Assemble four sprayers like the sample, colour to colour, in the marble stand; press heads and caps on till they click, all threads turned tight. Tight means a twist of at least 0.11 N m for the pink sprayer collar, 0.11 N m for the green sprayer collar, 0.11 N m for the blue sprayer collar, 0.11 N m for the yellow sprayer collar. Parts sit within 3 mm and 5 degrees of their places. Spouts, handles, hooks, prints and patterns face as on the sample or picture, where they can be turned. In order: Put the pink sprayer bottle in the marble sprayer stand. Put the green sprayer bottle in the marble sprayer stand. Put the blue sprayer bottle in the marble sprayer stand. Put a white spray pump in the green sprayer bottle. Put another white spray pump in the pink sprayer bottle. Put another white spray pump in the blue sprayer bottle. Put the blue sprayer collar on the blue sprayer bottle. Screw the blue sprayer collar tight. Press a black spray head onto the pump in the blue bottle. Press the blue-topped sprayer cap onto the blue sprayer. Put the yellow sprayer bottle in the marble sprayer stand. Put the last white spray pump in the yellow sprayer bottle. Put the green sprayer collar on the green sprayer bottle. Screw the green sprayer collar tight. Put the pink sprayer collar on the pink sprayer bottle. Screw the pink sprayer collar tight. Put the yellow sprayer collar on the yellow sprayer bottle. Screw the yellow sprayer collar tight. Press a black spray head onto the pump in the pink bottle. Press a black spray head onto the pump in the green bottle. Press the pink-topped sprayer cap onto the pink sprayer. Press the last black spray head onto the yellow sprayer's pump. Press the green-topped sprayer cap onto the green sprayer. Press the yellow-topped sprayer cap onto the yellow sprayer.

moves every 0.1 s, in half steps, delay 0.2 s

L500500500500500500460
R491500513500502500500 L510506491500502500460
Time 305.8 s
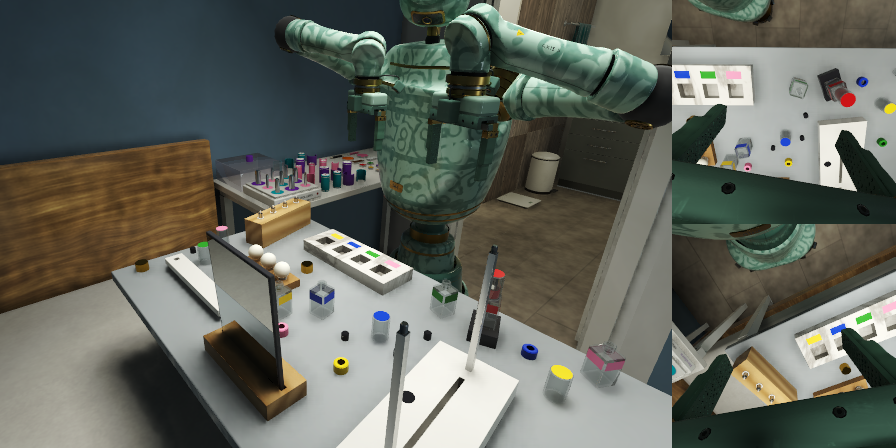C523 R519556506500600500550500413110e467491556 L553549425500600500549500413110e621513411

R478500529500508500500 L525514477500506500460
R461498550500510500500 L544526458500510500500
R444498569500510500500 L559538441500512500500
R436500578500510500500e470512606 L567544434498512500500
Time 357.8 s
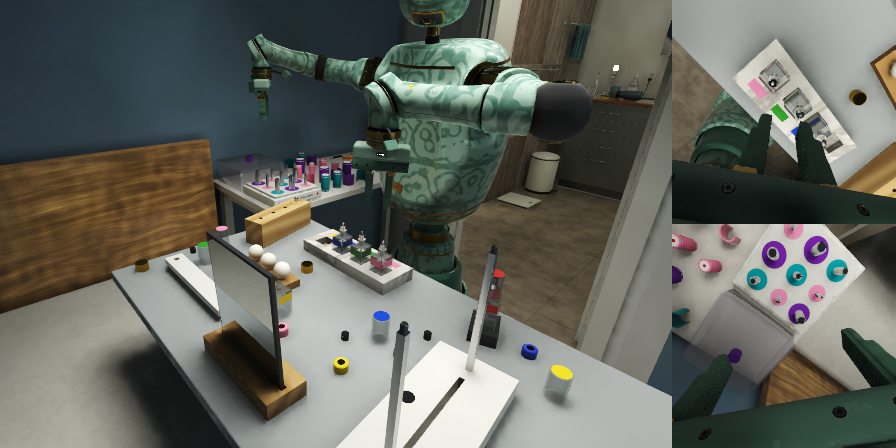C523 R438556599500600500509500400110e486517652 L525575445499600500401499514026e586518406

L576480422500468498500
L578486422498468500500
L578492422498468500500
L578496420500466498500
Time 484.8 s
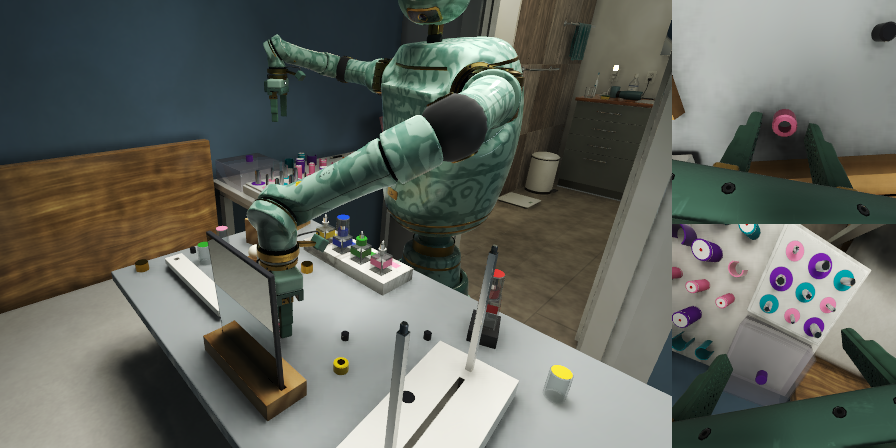C523 R450556603500600500489500401110e507517646 L478615395500600500543500410044e540524392

hold
hold
hold
L502500500500500502460
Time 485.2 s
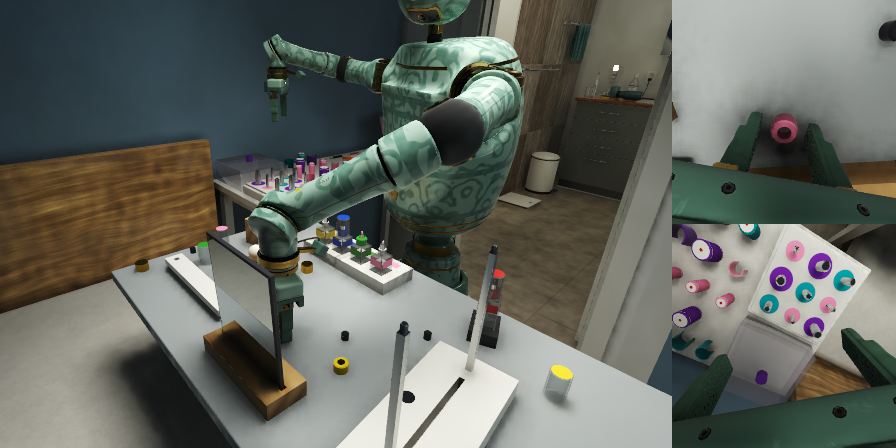C523 R450556603500600500489500401110e507517646 L478617395500600500543500410044e540525392

L502500500500500502460
L500498500500500500460
L500498500500500500490
L500486500500500500490
L502462500500500500490
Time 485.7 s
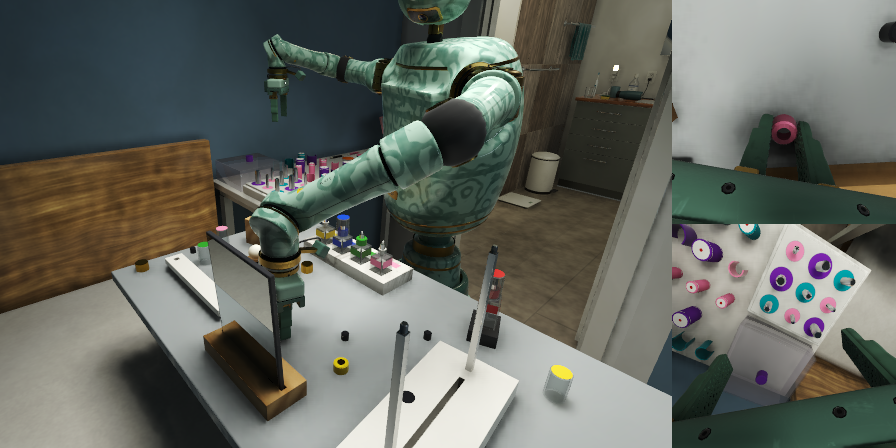C523 R450556603500600500489500401110e507517646 L478617395500600500543500410023e540525392

L502434500
L502410500
L500398502e520448491
L502394502e516444495
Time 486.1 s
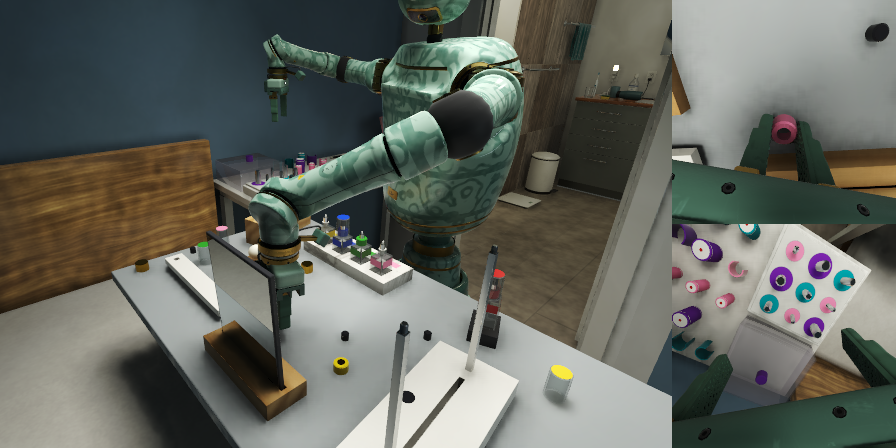C523 R450556603500600500489500401110e507517646 L478609395499600500543500410023e542521390

L502400500
L502412500
L505434514500498498500
L512462533500496498500
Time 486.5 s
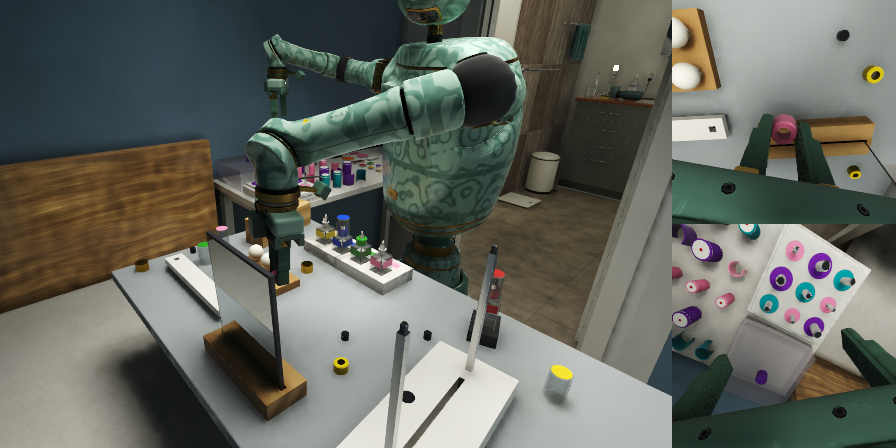C523 R450556603500600500489500401110e507517646 L478587395499600500543500410023e547510389

L517484557500494500500
L524500581500494500500
L529508595500494500500
L531514598502494500500
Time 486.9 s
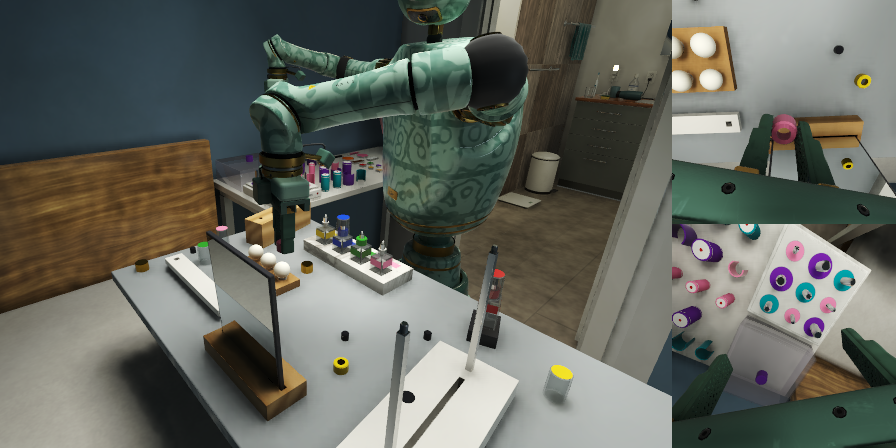C523 R450556603500600500489500401110e507517646 L480577403499600500546500411023e549505389

L531518600502494500500e479488513
L529522601502492500500e467486520
L529522599502492500500
L529522595502494500500
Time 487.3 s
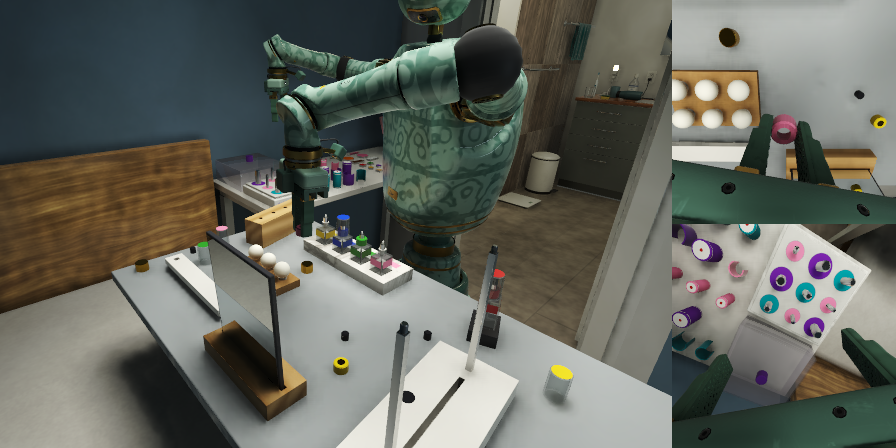C523 R450556603500600500489500401110e507517646 L487581427499600499550500414023e544501392

L526520579502494500500
L517514555
L510508532502498500500
hold
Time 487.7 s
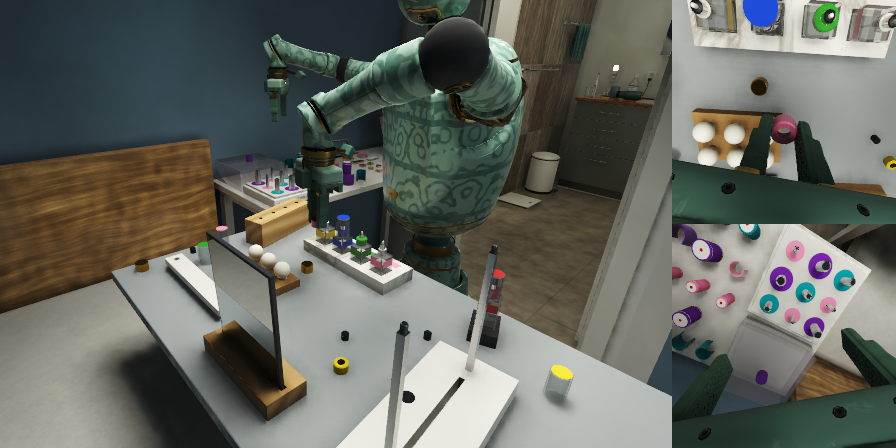C523 R450556603500600500489500401110e507517646 L492585444499600499555500416023e537500396

L502500502
hold
hold
B500500504
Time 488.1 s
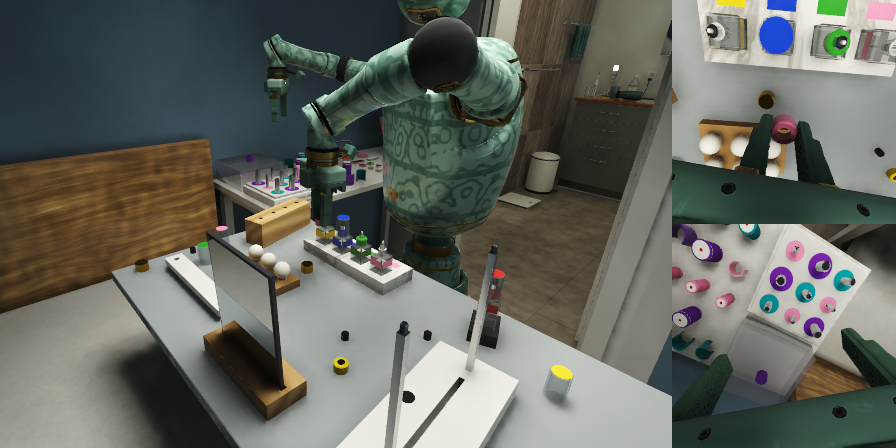C523 R450556603500600500489500401110e507517646 L493586448499600500555501417023e535500397

B500500515
B501500531
B501499546
B501499558
B501499565
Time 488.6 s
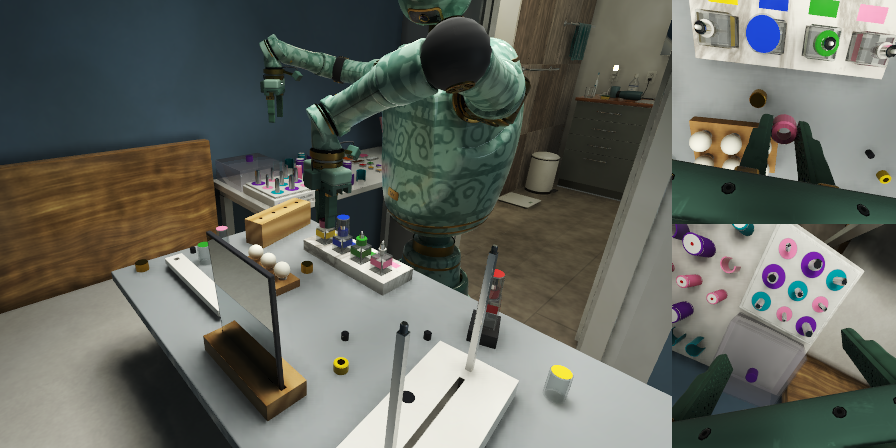C523 R447556597500600500494500400110e502517642 L497586444500600500559500419023e541500395

B501499568
B501499566
B501499560
B501499549
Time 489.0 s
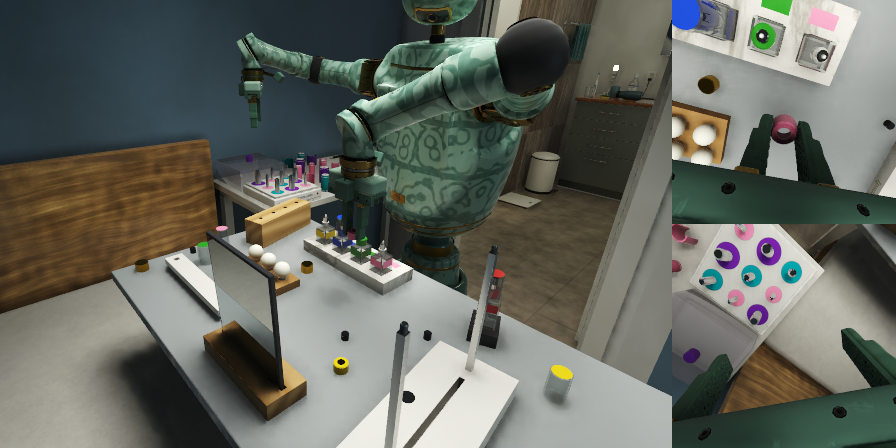C523 R434556571500600500513500401110e479517626 L513586431499600500574501432023e566500391

B501500536
B501500520
hold
hold
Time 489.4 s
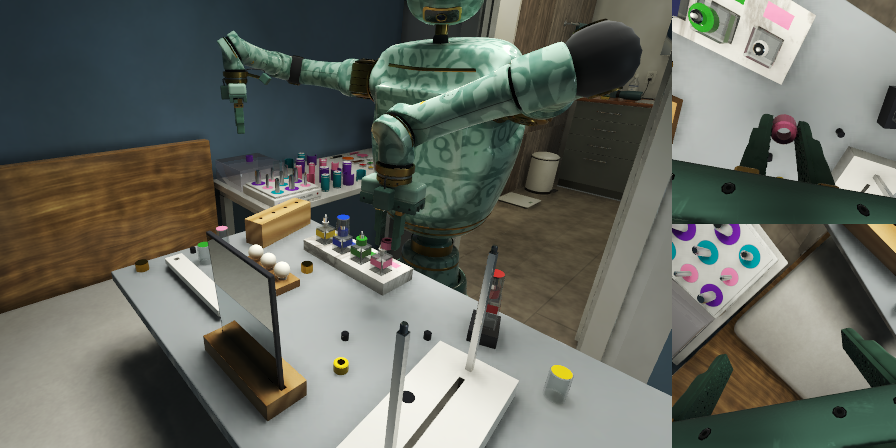C523 R428556548500600500528500404110e464517610 L527586422499600500583501444023e586500391

hold
hold
hold
L499498514500488500500
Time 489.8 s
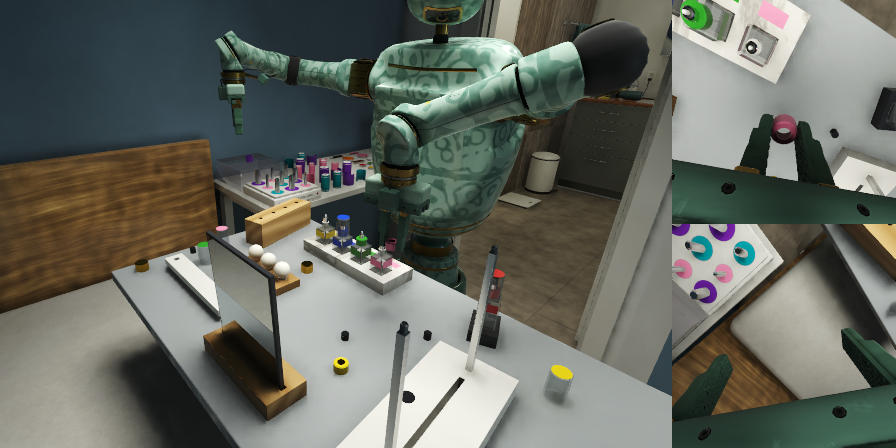C523 R427556547500600500529500404110e463517609 L528586422499600500584500445023e587500391

L498496534500476500500
L497496558500466500500
L496500572502460500500
L495506560502464500500
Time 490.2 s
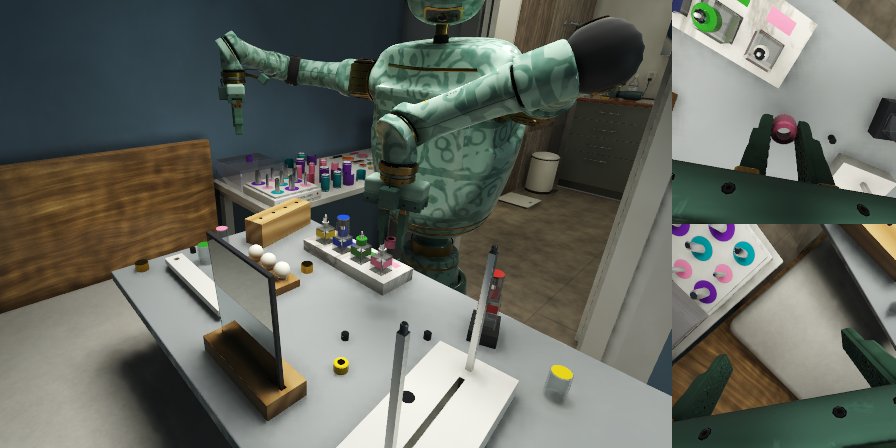C523 R427556547500600500529500404110e463517609 L528586425500600500588500453023e584499392

L496510538502474500500
L499512518500486500500
L502512506500494500500
hold
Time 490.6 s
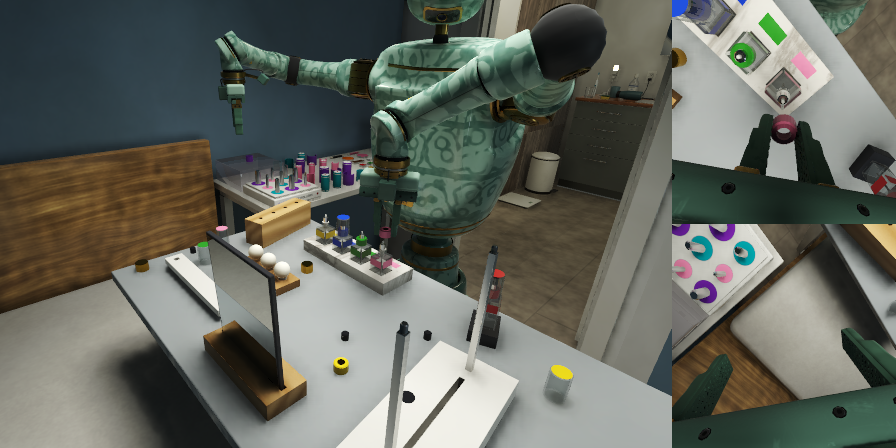C523 R427556547500600500529500404110e463517609 L527587438500600500598500479023e573496397

hold
L500500500
hold
L500500502
L499506510
L499514518
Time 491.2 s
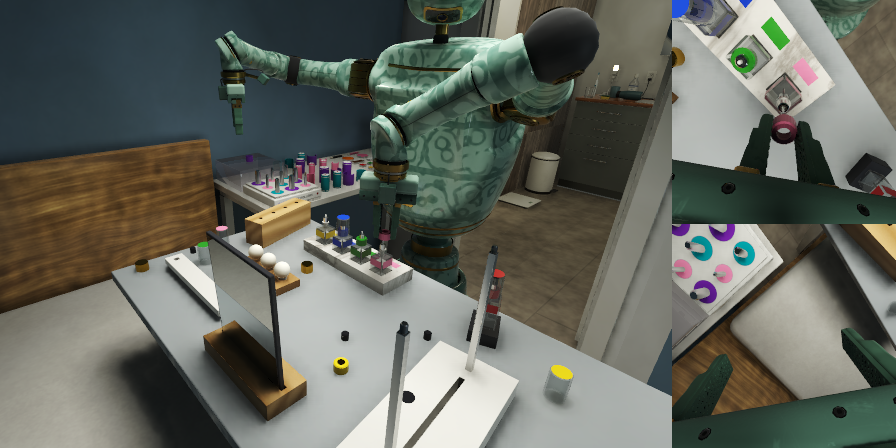C523 R427556547500600500529500404110e463517609 L527589438500600500598500480023e573497397

L501522514
L500526506
L500524502
L500520500
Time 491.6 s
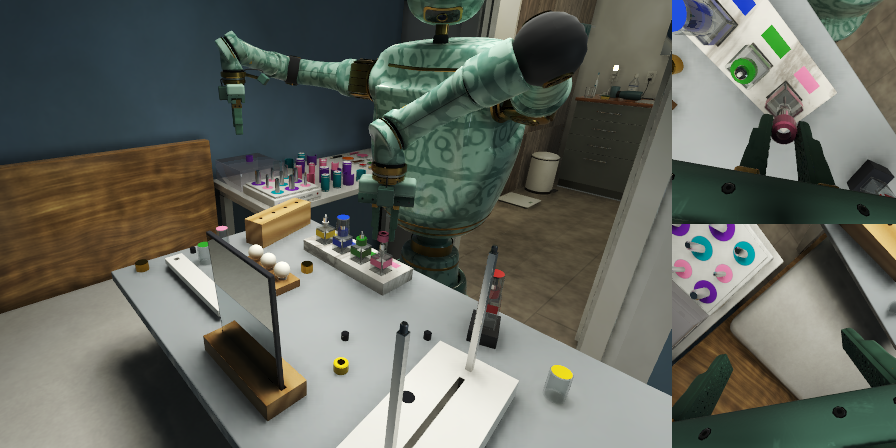C523 R427556547500600500529500404110e463517609 L526592441500600500598500480023e570498397

L500514500
L502510500
L502508500
L502512500
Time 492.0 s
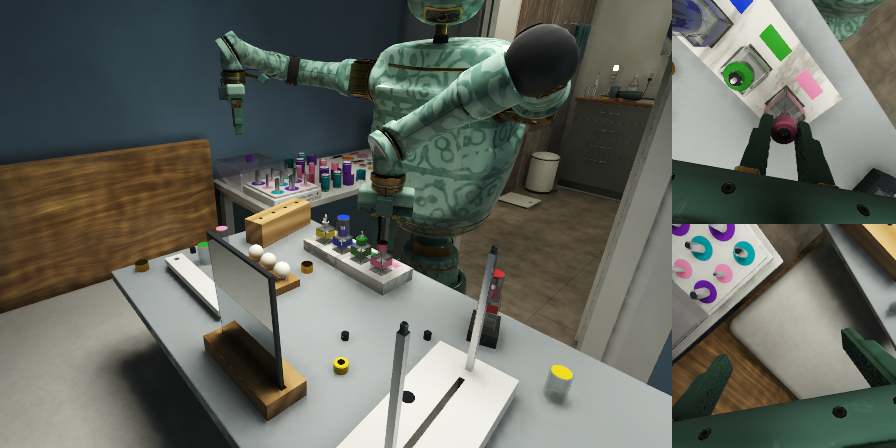C523 R427556547500600500529500404110e463517609 L526596441500600500598500480023e568502397

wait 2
L502506500
L502500500
L502496500
hold
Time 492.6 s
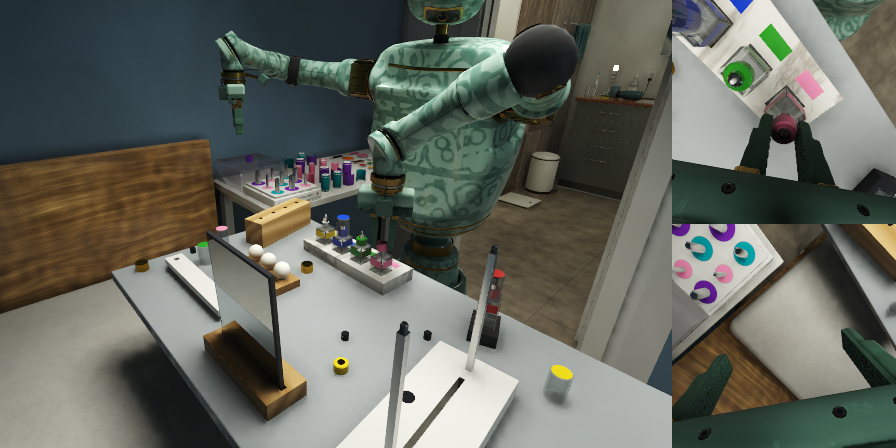C523 R427556547500600500529500404110e463517609 L526597441500600500598500480023e568502397

L502496502
L502500502
L500504500
L500508500
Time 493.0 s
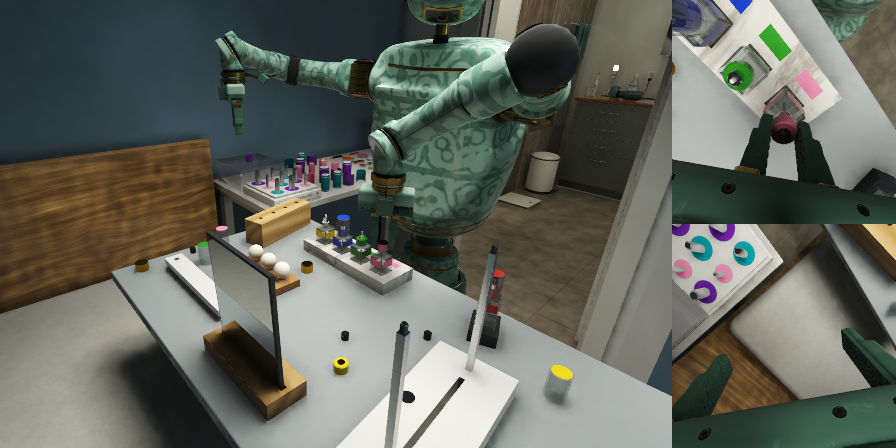C523 R427556547500600500529500404110e463517609 L527596441500600500598500480023e569501397

L502508500
L502506500
L500504500
L500502500
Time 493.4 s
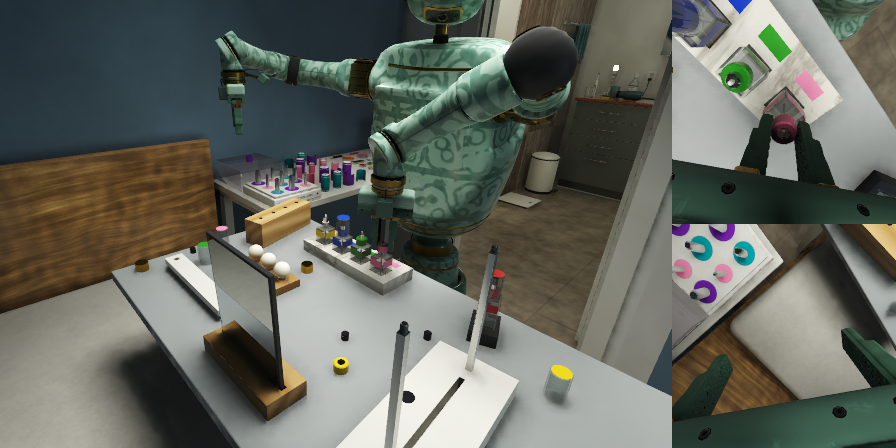C523 R427556547500600500529500404110e463517609 L527598441500600500598500480023e568502397

hold
hold
L500502500500546500500
L500502500498594500500
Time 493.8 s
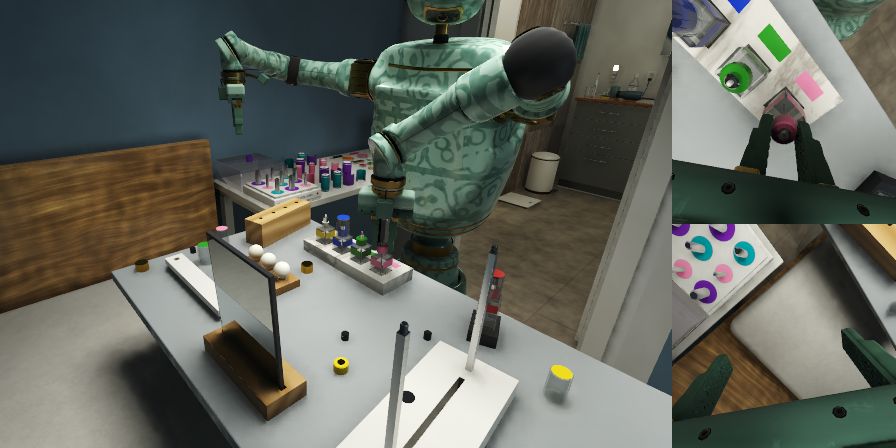C523 R427556547500600500529500404110e463517609 L527598441500600500598500480023e568503397

L502502500500608500500
L502502498500610500500
L502502498500612500500
L500502500498610500500
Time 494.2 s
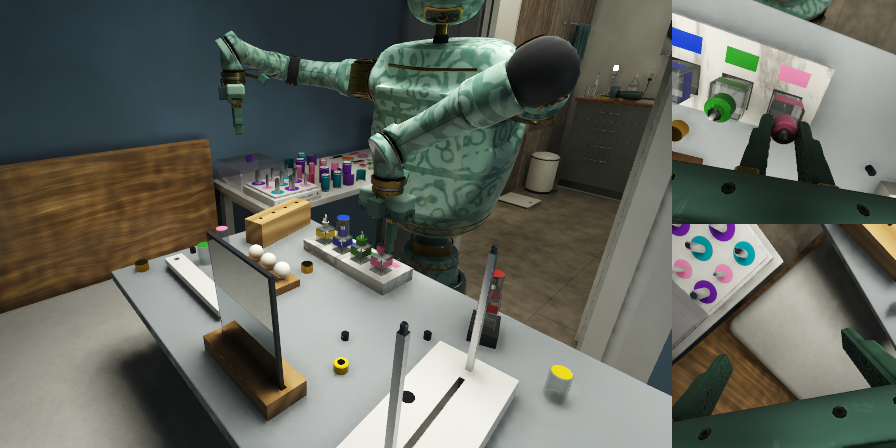C523 R427556547500600500529500404110e463517609 L527598441500600500566500425023e569505396

L500502500498610500500
L500502498498610500500
L500502498498610500500
L500502498498610500500
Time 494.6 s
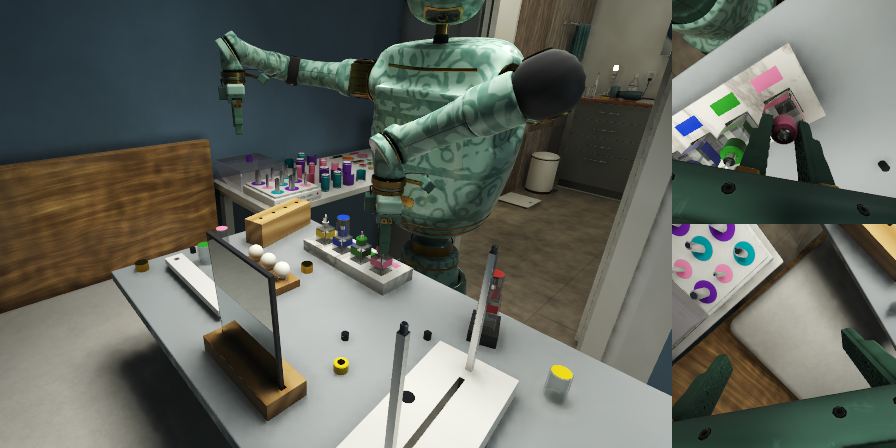C523 R427556547500600500529500404110e463517609 L527598441499600500488500401023e571509394

L500502498498610500500
L500502498498610500500
L500502498498610500500
L500502498498610502500
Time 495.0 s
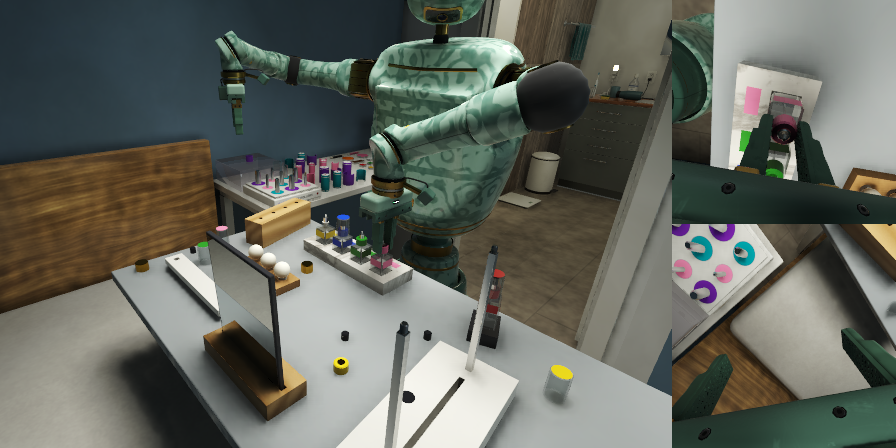C523 R427556547500600500529500404110e463517609 L527598441500600501418501442023e573513393

L500502498498612502500
L500502498498610502500
L500502498498610500500
L498502500498610502500
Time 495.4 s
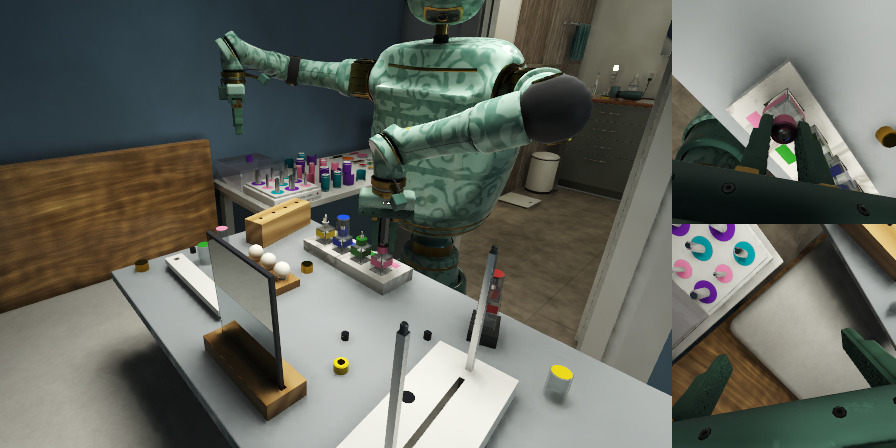C523 R427556547500600500529500404110e463517609 L527598441500600501402500522023e574517393

L500502500498612502500
L500502500498610502500
L500502500500610500500
L500502500500610500500
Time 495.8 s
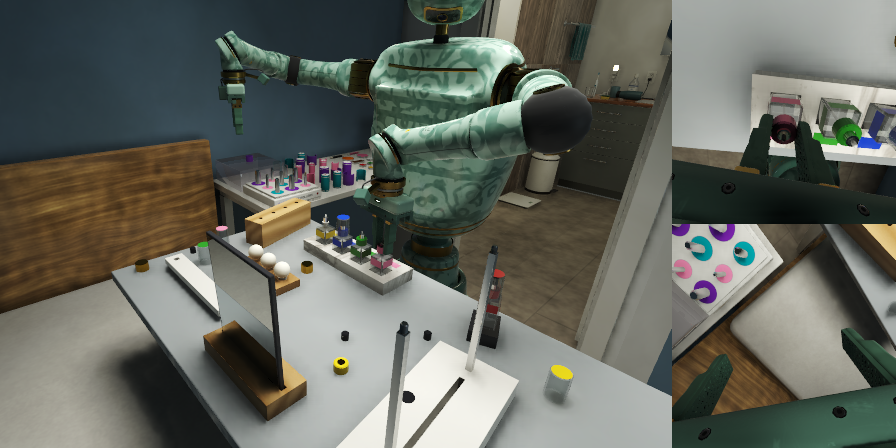C523 R427556547500600500529500404110e463517609 L527598441500600500451500587023e575520392

L500502500500610502500
L500502500500612502500
L500502500500610500500
L500502500500602500500
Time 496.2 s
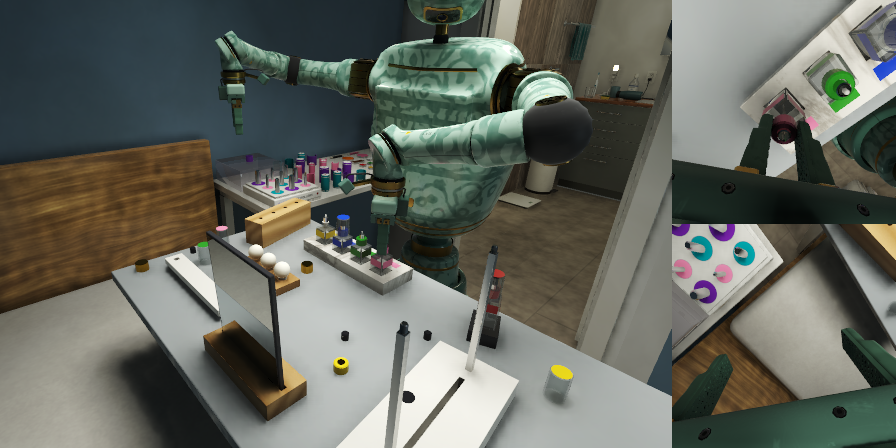C523 R427556547500600500529500404110e463517609 L527598441501600500532500595023e576524392

L500502500500568502500
L500502500500530502500
hold
L500502500500502500500
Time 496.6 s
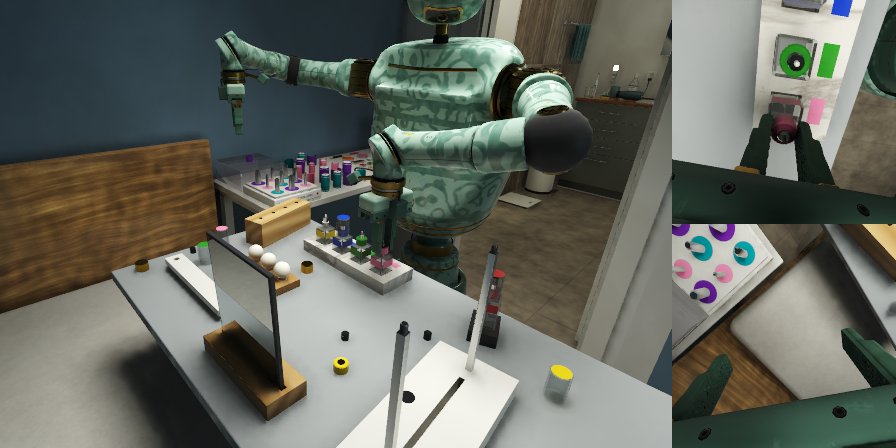C523 R427556547500600500529500404110e463517609 L527598441500600500581500558023e577527392

hold
hold
L500500500
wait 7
L500500500500500500513
hold
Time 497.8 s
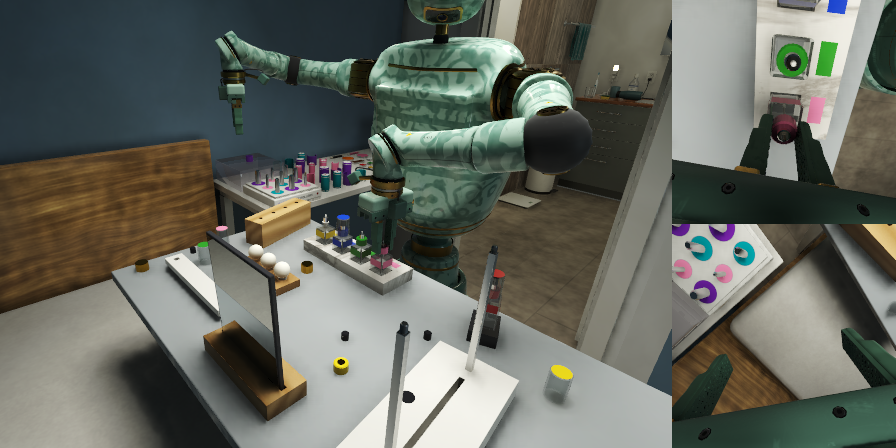C523 R427556547500600500529500404110e463517609 L526598441501600500582500557023e577527392

hold
hold
L502498500500490500500
L502500500500448502500
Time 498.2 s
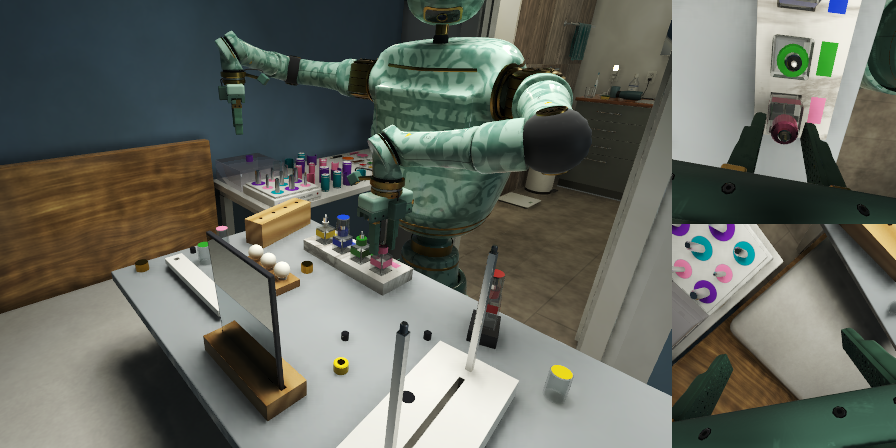C523 R427556547500600500529500404110e463517609 L526598441501600500582500557036e577527392

L500502500500406502500
L500502500502390500500
L500500500502388500500
L502498502500388500500
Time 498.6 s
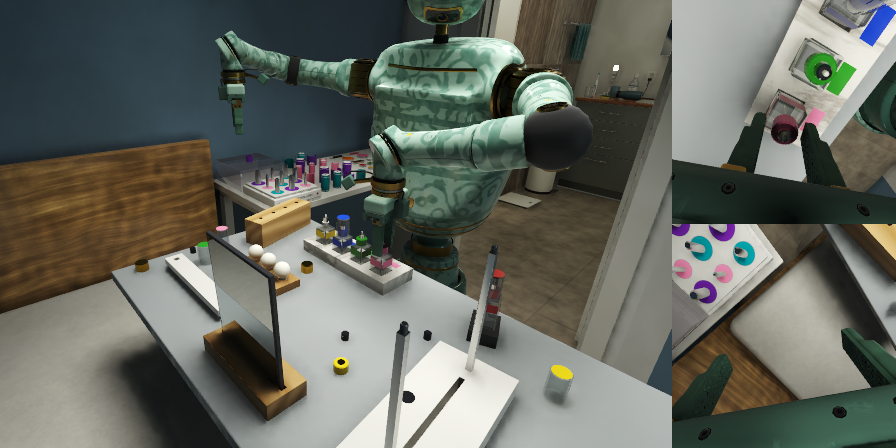C523 R427556547500600500529500404110e463517609 L526599441500600500546500589036e577526392

L502498502500388500500
L500500500500388500500
L500500500500388500500
L500500500500388500500
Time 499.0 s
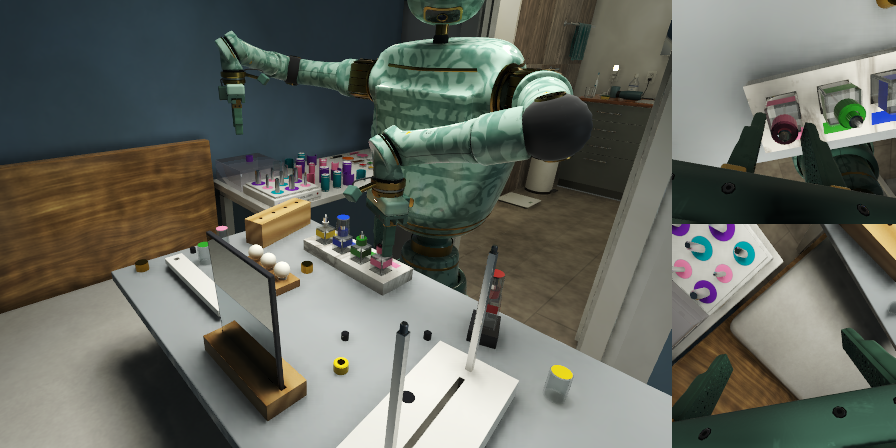C523 R427556547500600500529500404110e463517609 L526599441500600500452500588036e575522392

L500498500500388502500
L502498500500388502500
L500498502502388500500
L500500500502388500500
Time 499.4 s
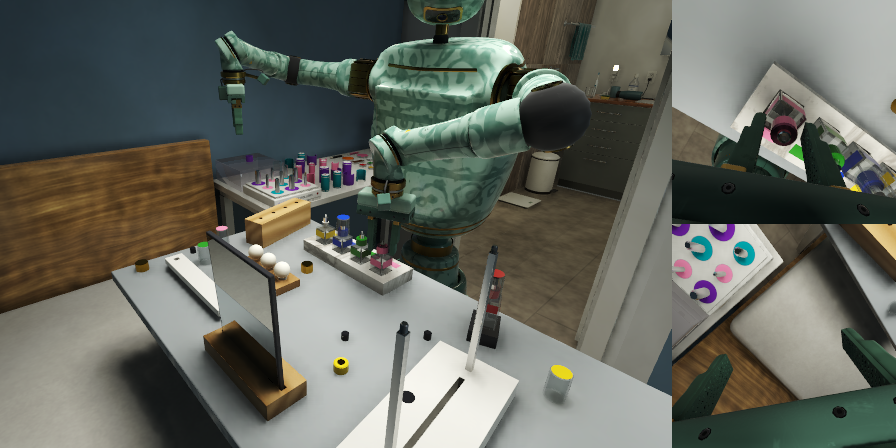C523 R427556547500600500529500404110e463517609 L526599441499600500405499532036e575519392

L500500500500388500500
L502500502502388500500
L502498500502388500500
L502498500500388500500
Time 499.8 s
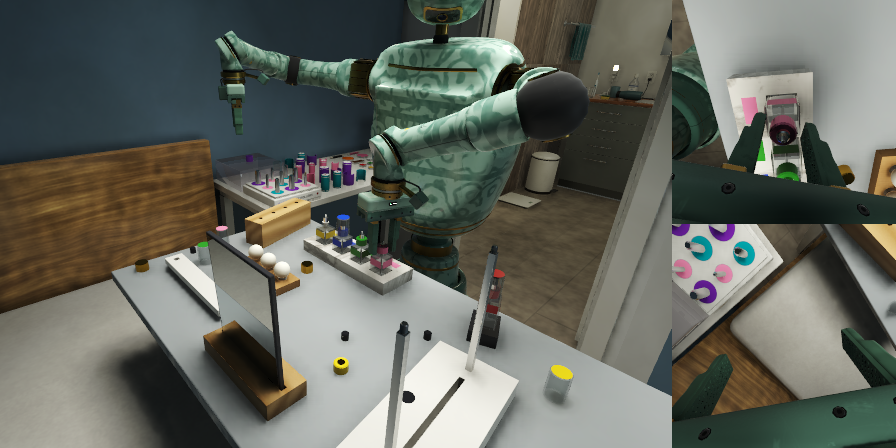C523 R427556547500600500529500404110e463517609 L526599441500600500414500449036e573516393

L500500500500388500500
L500500500502388500500
L500498500502388502500
L502498500500388500500
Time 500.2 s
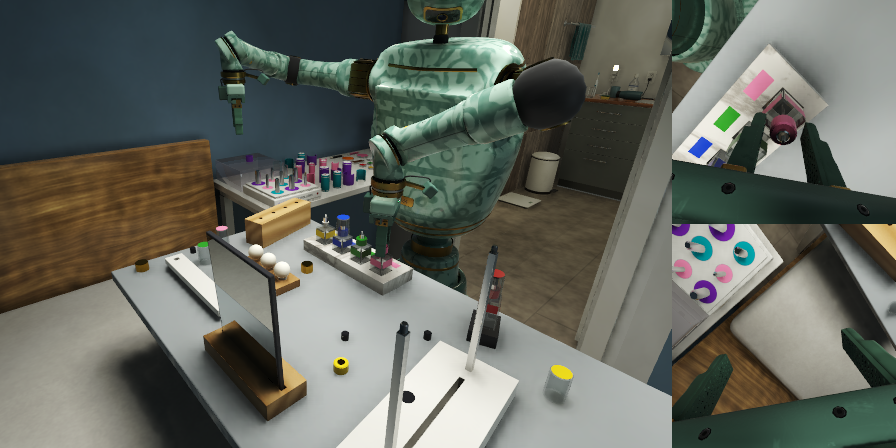C523 R427556547500600500529500404110e463517609 L526599441500600500483500402036e572512394

L502500500500388500500
L500500500500388500500
L500498502502388502500
L502498500502388502500
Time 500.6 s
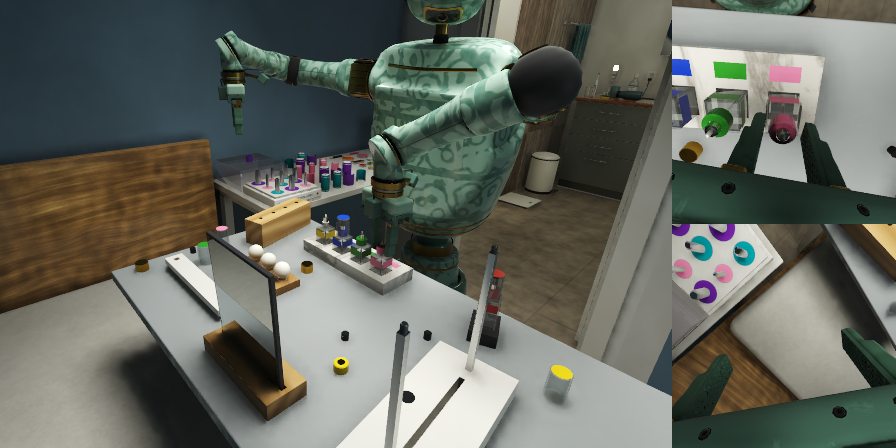C523 R427556547500600500529500404110e463517609 L526599440500600499563500422036e570508395

L502500500502398500500
L500500500500440500500
L500498502500480500500
hold
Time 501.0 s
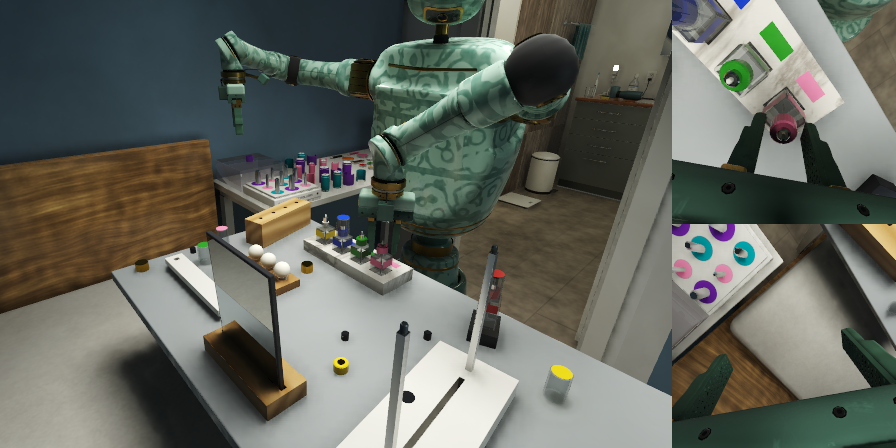C523 R427556547500600500529500404110e463517609 L526599440500600500599500488036e569504396

hold
L500500500500502500464
hold
hold
